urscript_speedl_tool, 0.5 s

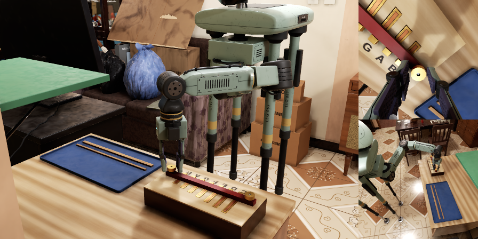R -25 513 969, -1 100 0, -98 -1 -18, 33. Base. Camera 612, 0 35 93, 100 0 0

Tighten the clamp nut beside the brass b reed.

speedl(in_tool([0.000, 0.000, 0.000, 0.01, 0.00, -2.07]), a=5)
rq_move(185)
set_base([0.000, 0.000, 0.000])
